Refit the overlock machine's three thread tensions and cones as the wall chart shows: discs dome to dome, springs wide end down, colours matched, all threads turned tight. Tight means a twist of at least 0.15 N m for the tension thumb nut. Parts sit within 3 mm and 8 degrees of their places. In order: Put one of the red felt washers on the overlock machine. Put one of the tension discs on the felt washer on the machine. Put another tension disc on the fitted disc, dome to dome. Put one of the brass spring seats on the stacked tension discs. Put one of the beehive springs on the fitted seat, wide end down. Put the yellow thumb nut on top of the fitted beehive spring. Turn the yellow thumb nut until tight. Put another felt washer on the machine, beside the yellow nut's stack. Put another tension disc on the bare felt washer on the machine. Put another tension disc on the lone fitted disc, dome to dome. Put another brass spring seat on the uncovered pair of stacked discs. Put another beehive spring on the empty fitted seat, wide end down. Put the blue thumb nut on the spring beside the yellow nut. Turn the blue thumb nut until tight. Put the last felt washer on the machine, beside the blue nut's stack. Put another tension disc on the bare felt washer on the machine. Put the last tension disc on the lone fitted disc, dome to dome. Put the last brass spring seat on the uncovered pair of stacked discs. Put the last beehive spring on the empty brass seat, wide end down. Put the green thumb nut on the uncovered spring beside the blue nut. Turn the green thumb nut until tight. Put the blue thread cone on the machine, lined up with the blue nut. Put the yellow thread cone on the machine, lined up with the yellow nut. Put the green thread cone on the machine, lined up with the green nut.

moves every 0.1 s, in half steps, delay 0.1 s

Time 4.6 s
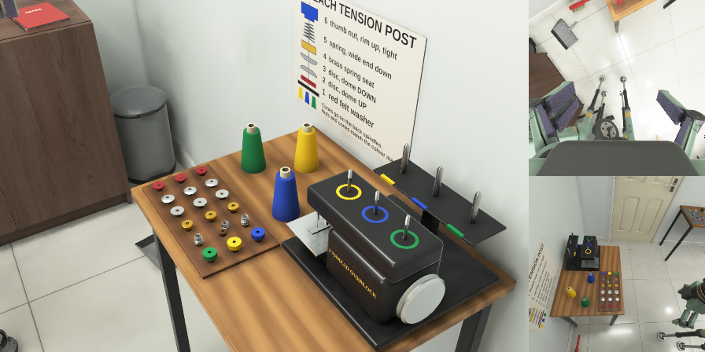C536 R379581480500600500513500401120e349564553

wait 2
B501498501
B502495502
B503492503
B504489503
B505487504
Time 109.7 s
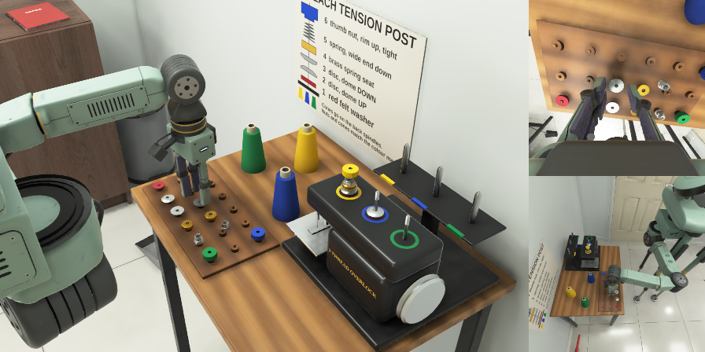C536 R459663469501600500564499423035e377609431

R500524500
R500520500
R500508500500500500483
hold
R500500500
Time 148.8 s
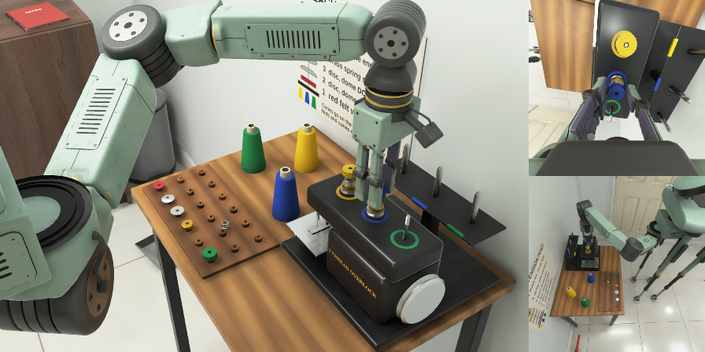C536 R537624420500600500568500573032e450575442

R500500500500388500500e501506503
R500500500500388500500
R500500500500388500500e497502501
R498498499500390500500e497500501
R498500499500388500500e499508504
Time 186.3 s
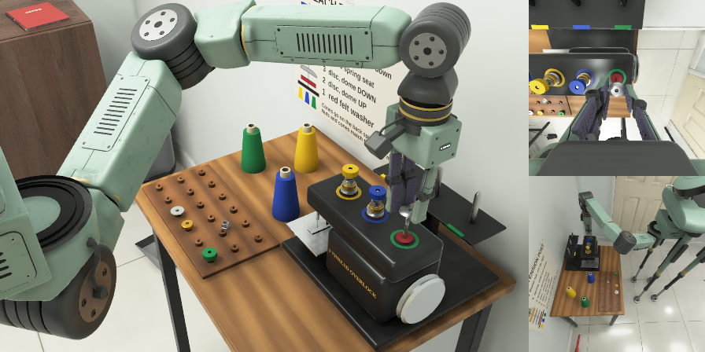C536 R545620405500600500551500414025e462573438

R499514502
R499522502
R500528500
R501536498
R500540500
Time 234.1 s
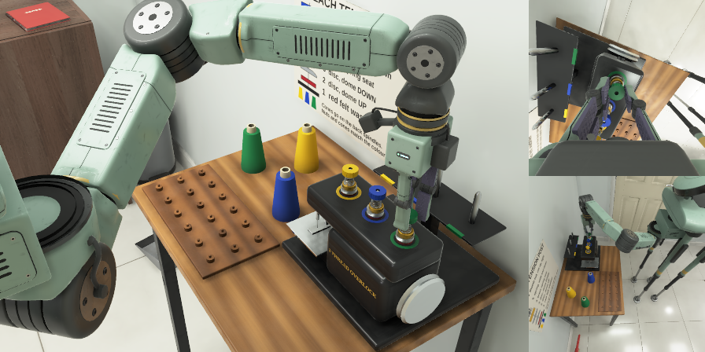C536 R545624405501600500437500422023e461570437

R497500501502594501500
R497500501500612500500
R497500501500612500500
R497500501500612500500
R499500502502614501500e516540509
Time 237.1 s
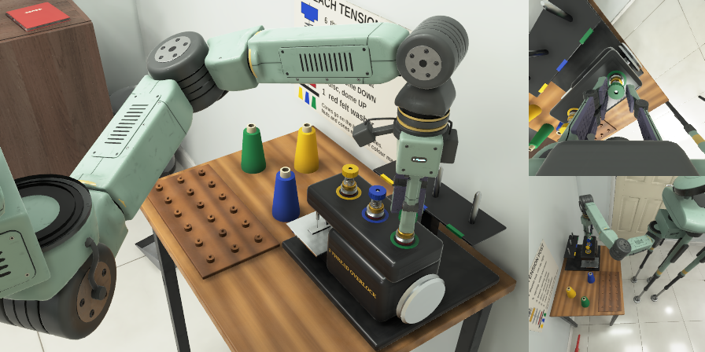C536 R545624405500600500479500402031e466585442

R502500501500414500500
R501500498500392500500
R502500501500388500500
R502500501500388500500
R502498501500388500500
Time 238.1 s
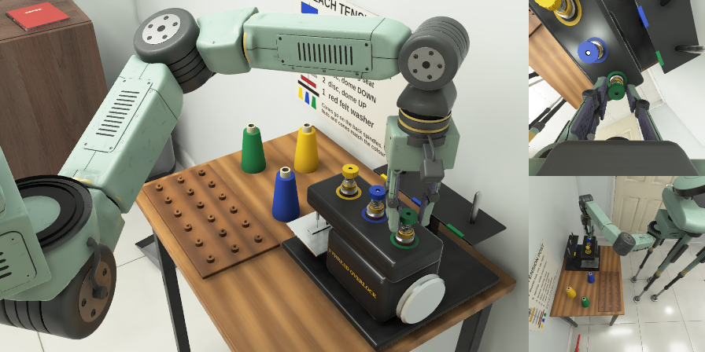C536 R546624405500600500600500507032e463575439

R499498502500386500500
R499500502500386500500e501508503
R499500502500386500500
R500502500500388500500e501506503
R499498502500386500500e499500502
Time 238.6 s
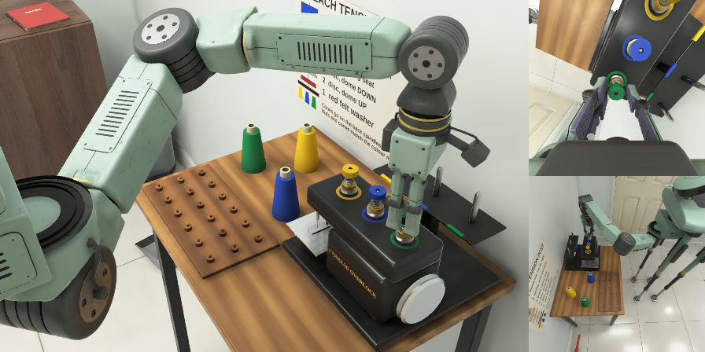C536 R546624405500600500543500590032e463575439

R498500499500388500500e496494499
R499500502500388500500e498500499
R498500499500386500500e500500500
R500500500500388500500e501506503
R498500499500388500500e497500501
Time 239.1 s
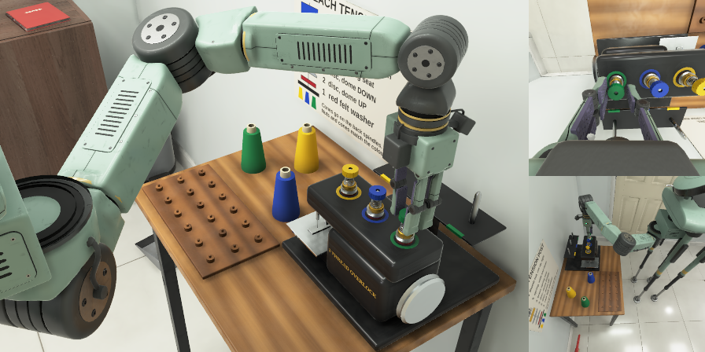C536 R545624405500600500445500583032e462575439

R500500500500388500500e499506502
R500500500500386500500
R498500499500388500500e499502502
R498500499500388500500
R500502500498388499500e497492497
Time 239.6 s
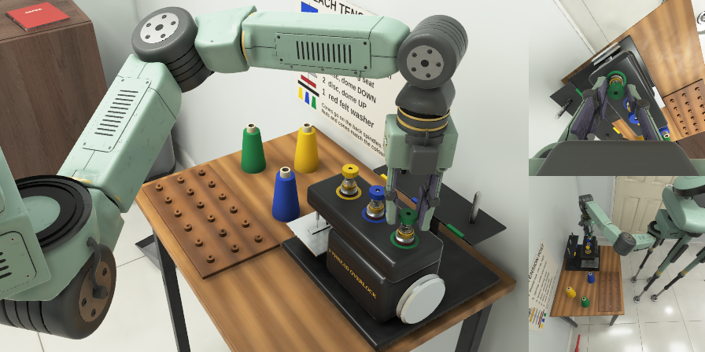C536 R545624405500600500400500495032e462575439

R500500500500388500500e498500499
R499498497500394500486
R501500498500428500500
R500500500500468500500
hold
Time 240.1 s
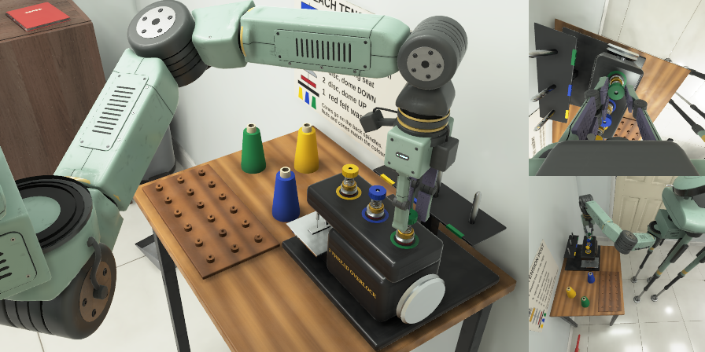C536 R545624405500600500435500424026e461572438

hold
hold
hold
R498500499500546500500e505524510
R498500499500594500500
R498500499500614500500
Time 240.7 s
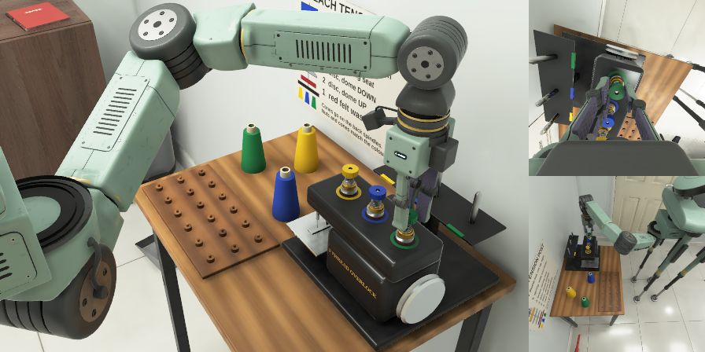C536 R545624405500600500423501436024e462573438

R498500499499616502500
R498500499499616502500
R497500501500616500500
R497500501500616500500
R499500502500616500500e501508503
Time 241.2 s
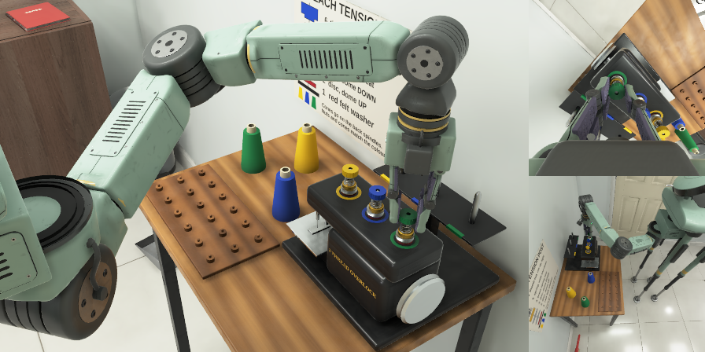C536 R546624405500600500403500524023e465582441

R500500500500614500500
R500500500500616500500e500500500
R500500500500614500500e500498500
R499500502500614500500
R500500500500614500500e500500500
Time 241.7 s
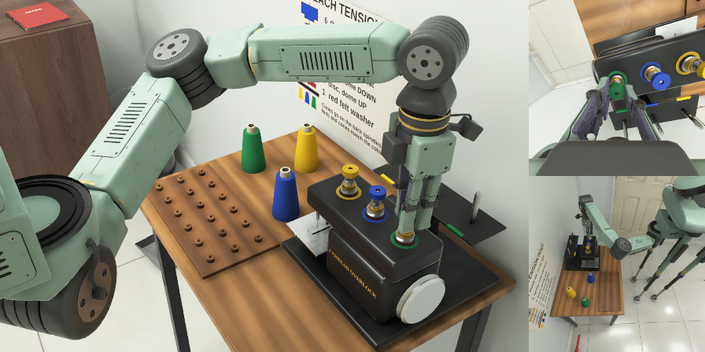C536 R546624405500600500473500596023e465584441

R500500500502612501500
R500500500502610501500e502504501
R500500500500614500500e498496499
R500500500500612500500
R500500500500614500500e497490497
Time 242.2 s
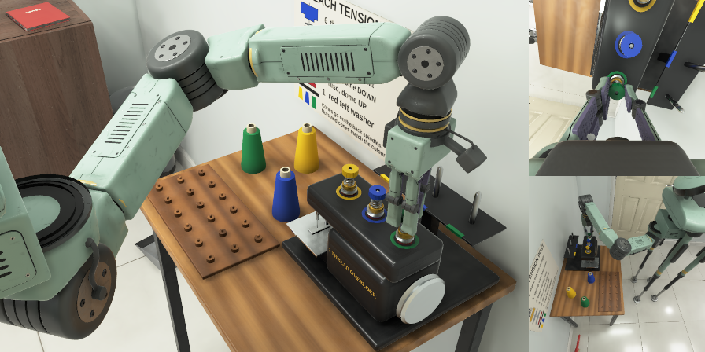C536 R546624405500600500576500565023e466584441

R500500500500614500500
R500500500500614500500e502502501
R500500500500612500500e498494499
R500500500500614500500
R498500499500610500500e500500500
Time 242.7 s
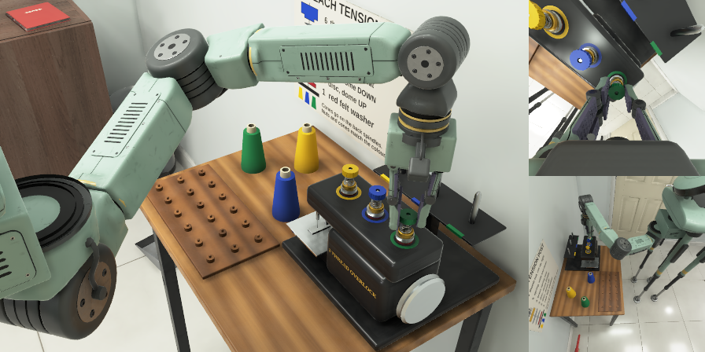C536 R546624405500600500594500466023e465584441

R498500499500612500500e496492499
R498500499501614498500
R498500499500612500500e500500500
R498500499500610500500e500498500
R498500499500606500510
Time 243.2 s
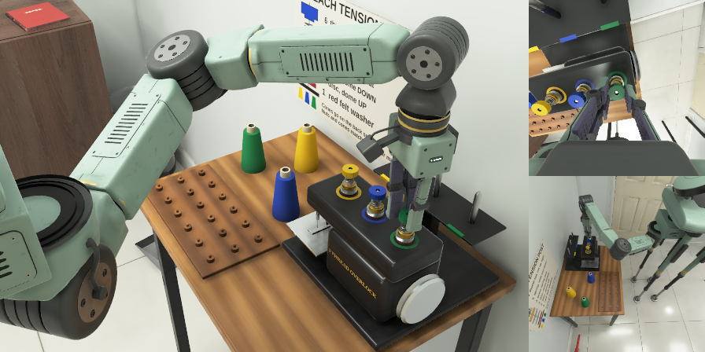C536 R545624405500600500519500402023e465584441

R498500499500572500508
R500500500500524500500
R501500498500464500500
R501500498500416500500
R500500500500394500500
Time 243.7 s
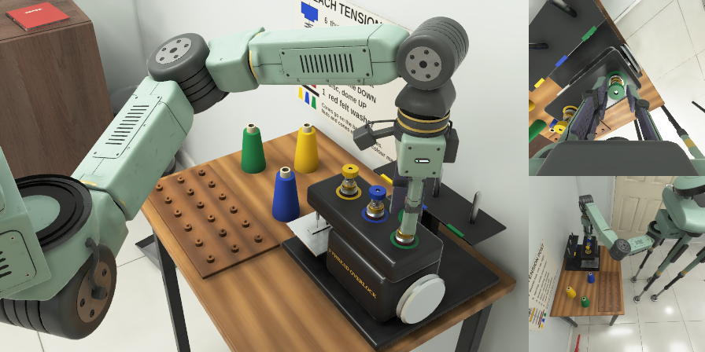C536 R545624405500600500498500400032e466586442

R502500501500390500500e488462490
R502500501500388500500
R500498500500390500500
R500498500500392500500
R502500501500390500500e496494499
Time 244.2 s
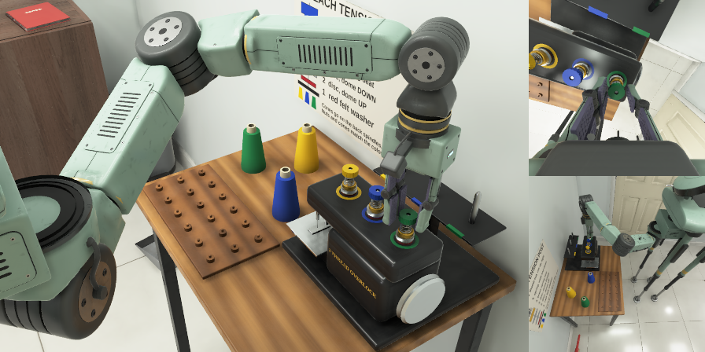C536 R545624405500600500583500445032e463577439

R502500501500388500500
R502502501498390499500e501508503
R499500502500390500500e497502501
R499500502500392500500e499502502
R499498502500388500500e500498500
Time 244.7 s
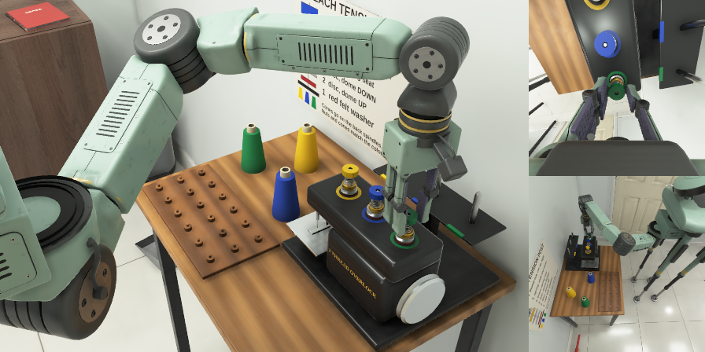C536 R546624405500600500591500542032e463575439

R500500500500390500500e501506503
R499502502500390500500e499504502
R500500500500392500500e499494497
R500500500500390500500e500500500
R499500502500390500500
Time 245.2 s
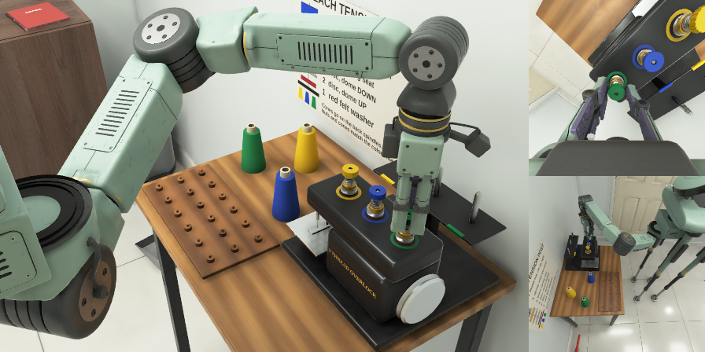C536 R546624405500600500511500599032e463575439

R499500502500392500500e499502502
R498498499500388500500e500500500
R498500499500390500500e501508503
R497500501500392500500e498500499
R498500499500392500500e500500500
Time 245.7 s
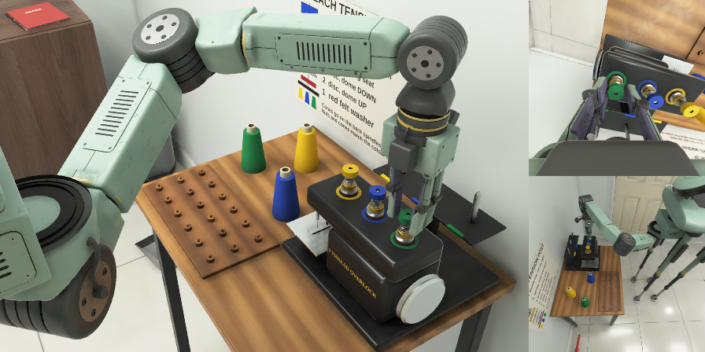C536 R545624405500600500421500562032e462575439

R500500500500388500500e500498500
R501500498500390500500e501504503
R500500500500390500500e502504501
R499500497500390500500
R499500497500396500486
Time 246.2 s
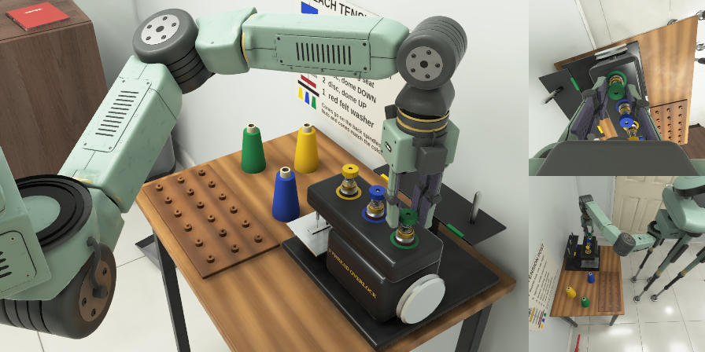C536 R545624405500600500406500466032e462576439

R498500499500430500500
R500500500500468500500
hold
R498500499497498501500
hold
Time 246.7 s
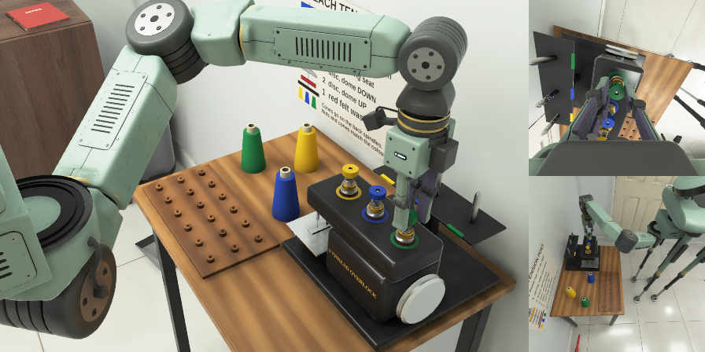C536 R545624405500600501429501429023e461571437

hold
R498500499500546500500
R497500501500592500500e508536515
R497500501500610500500
R497500501500610500500
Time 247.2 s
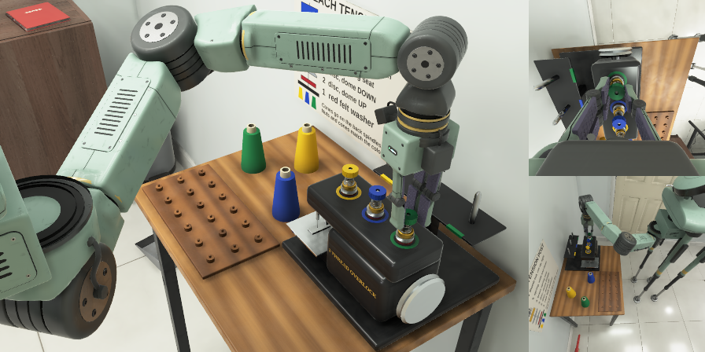C536 R545624405500600500411500455023e462574439

R497500501500614500500
R499500502500610500500
R499500502500612500500
R499500502500610500500e507518504
R499500502500612500500e502504501
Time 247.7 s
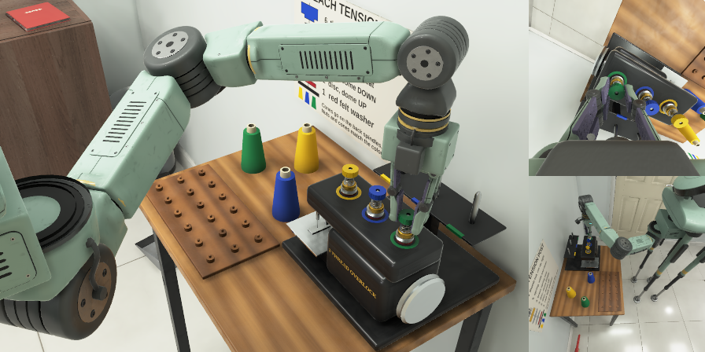C536 R546624405500600500414500552023e465583441

R499500502500610500500
R499500502500610500500e501496498
R500500500500610500500
R500500500501608498500e502504501
R500500500500610500500e498496499
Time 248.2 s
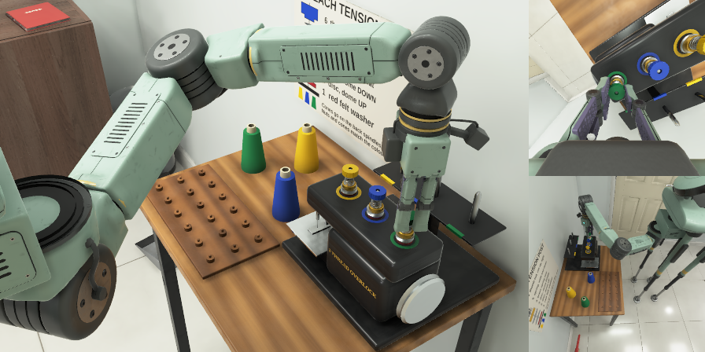C536 R546624405500600500499500600023e465584441

R500500500500612500500
R500500500500610500500e504510501
R500500500500610500500e498496499
R500500500500608500500
R500500500500612500500e500498500
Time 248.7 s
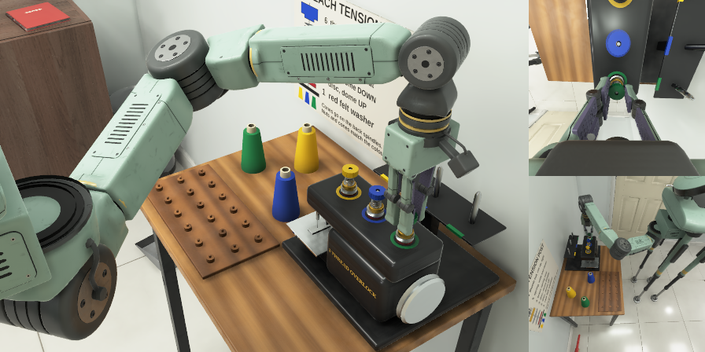C536 R546624405500600500589500545023e466584441

R501500498500610500500e498496499
R501500498501608498500
R499500497501610498500e496498501
R498500499500612500500e496494499
R498500499500608500500e500500500
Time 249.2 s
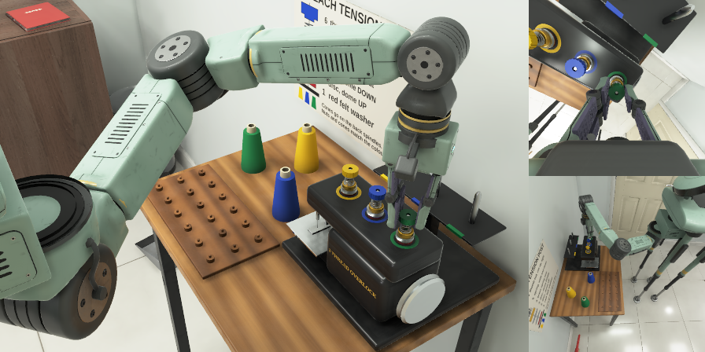C536 R546624405500600500585500448023e466584441

R498500499500608500500e498496499
R498500499500608500500
R498500499500612500500
R498500499500606500500
R498500499500566500504
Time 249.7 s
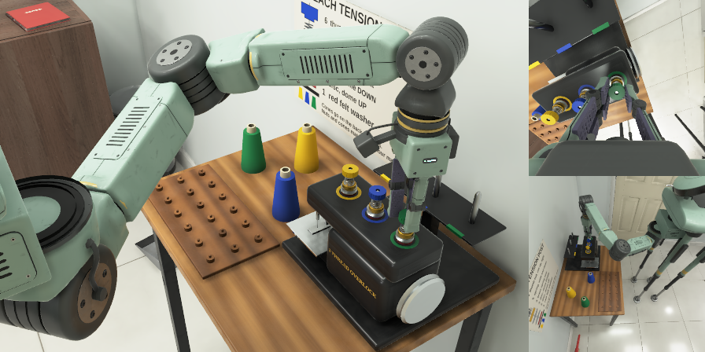C536 R545624405501600500502500400024e466586442

hold
hold
hold
R499500497500502500504
hold
hold
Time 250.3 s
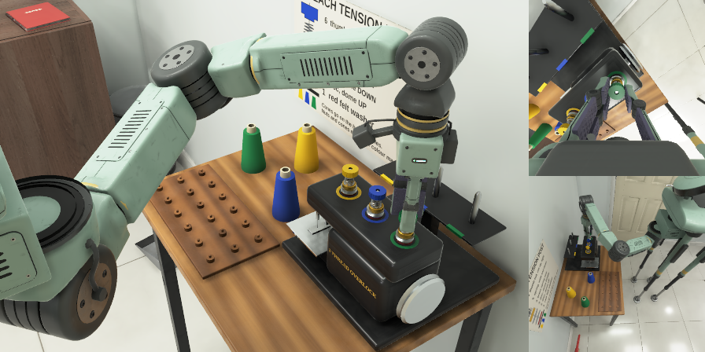C536 R545624405501600500482500402024e467589442

R498500499499516502500
R498500499499532502500
R501500498500526500500
hold
hold
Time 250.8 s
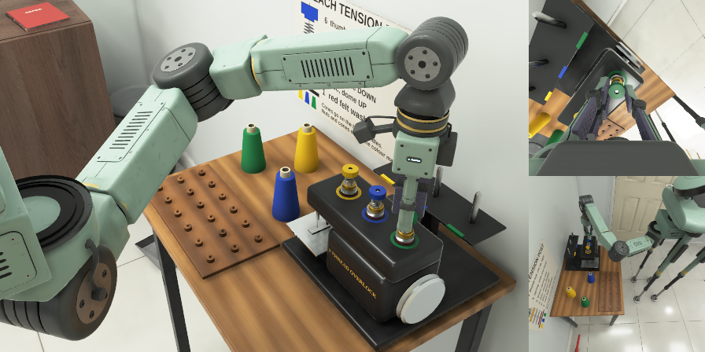C536 R545624405500600500467500405024e467590442

R501500498500500500512
hold
hold
hold
R500498500500498500519
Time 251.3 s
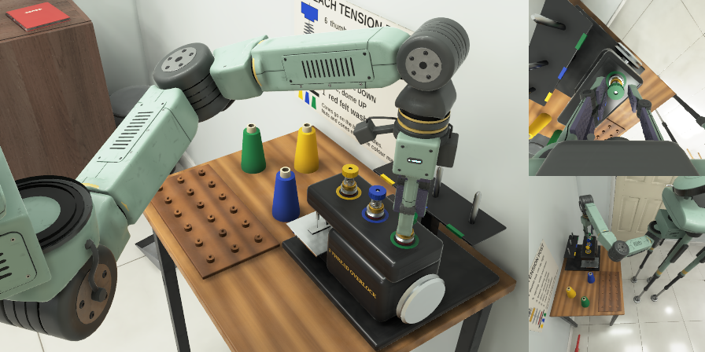C536 R545624405500600500467500406036e467590442

R500486500500490500500
R497472503500482500500
R489458515500478500500
R477454533500476500500
R458462558500476500500
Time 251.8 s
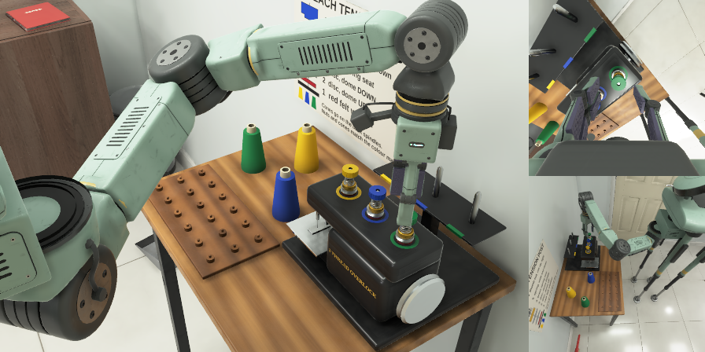C536 R544618407500600500480500402055e466586442

R443478580500478500500e422486519
R435496591498478499500e405474516
R436508589500476500500e406482512
R433518592500476500500e414502512
R435526591500478500500
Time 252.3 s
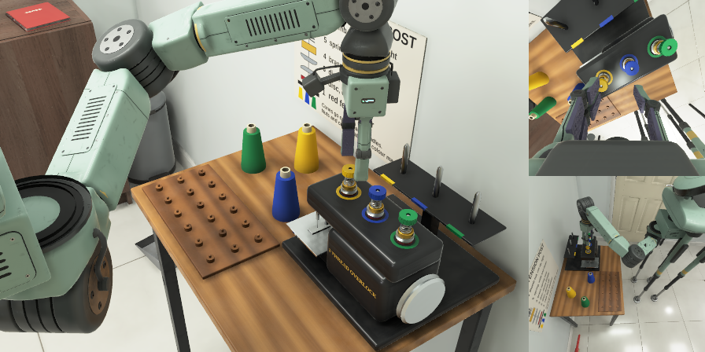C536 R530615426500600500500500400055e446581446

R438532589499476502500
R438538587501476503500
R439542586502476501500
R441548580500478500500
R447554575500476500500
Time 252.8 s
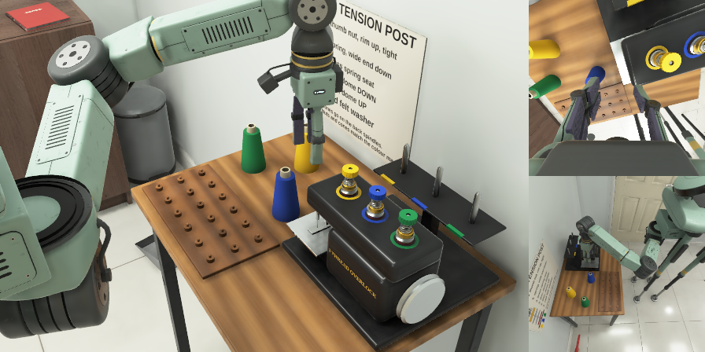C536 R511625452500600500524500403055e426588448

R455554563502476501500
R467552544502476501500
R481548527500476500500
R492534512500478500500
R496522505502478501500
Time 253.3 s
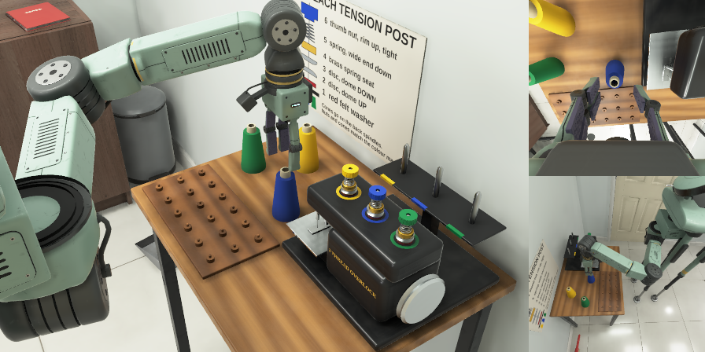C536 R502638465500600499544499410055e415596448

R500510500502486501500
hold
hold
R500500500
R500502500
R500516500
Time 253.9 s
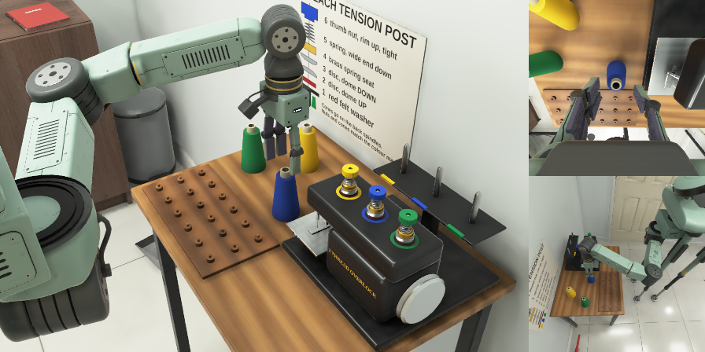C536 R502640465500600500551500414055e415597448

R498532499
R497544501
R499546502
R500538500
R500528500
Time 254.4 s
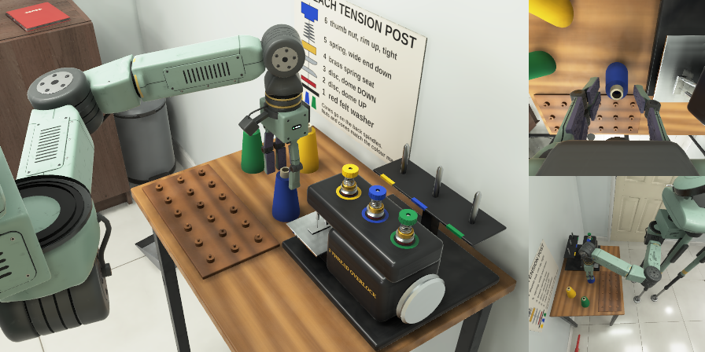C536 R502649465500600500551500414055e414601448

R500516500
R500508500500500500478
R500504500
hold
hold
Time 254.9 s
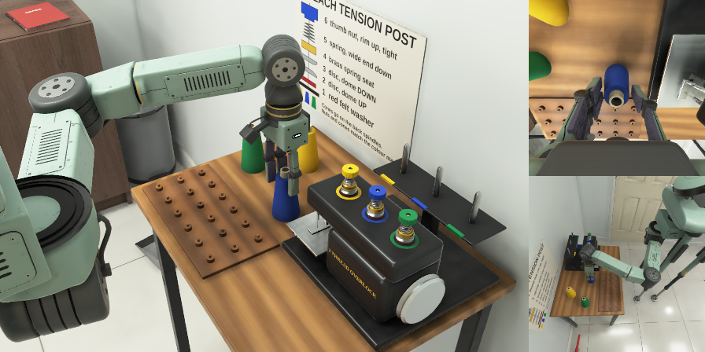C536 R502653465500600500551500414048e414603449

hold
R500492500
R500482500500500500492
R500466500
R503452499
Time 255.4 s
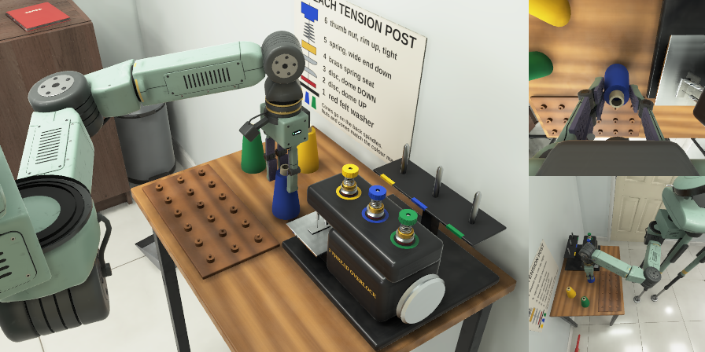C536 R502652465500600500551500414040e414603449

R508432496
R514420494
R527410488e533444496
R537412482e539422489
R549416478e550422487
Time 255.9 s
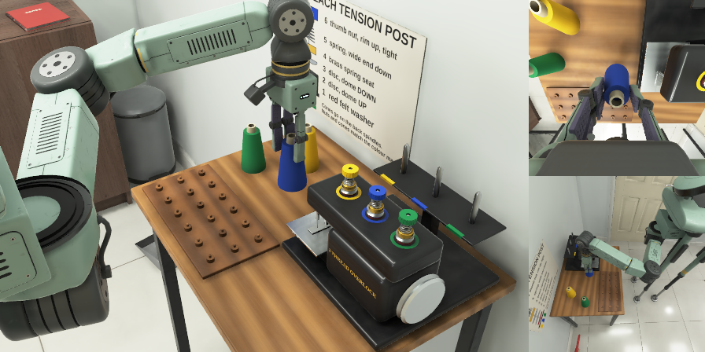C536 R506631463500600500551500414040e418592448

R559418473
R566430471
R573436469
R579444464
R582448461
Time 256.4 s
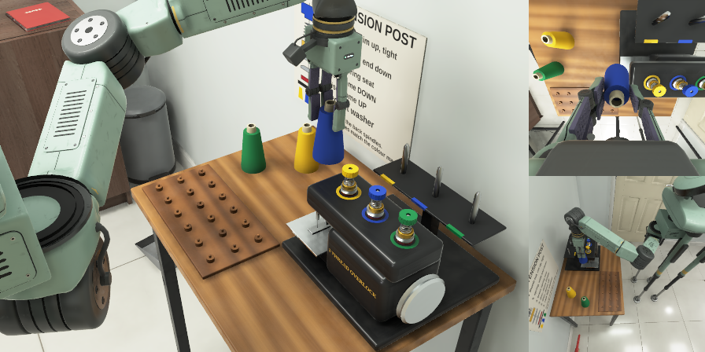C536 R523611456500600500551500414040e435577445

R582456461e588486482
R586464462
R588472461
R589476459
R586484460
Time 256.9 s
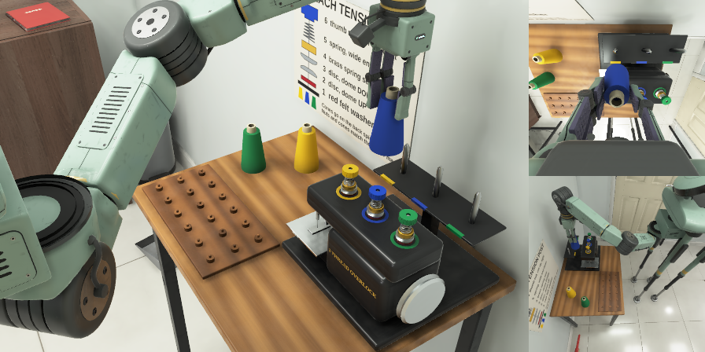C536 R546601445499600499551500414040e460572439

R583494464
R568508471
R552518477
R529522488
R512518495
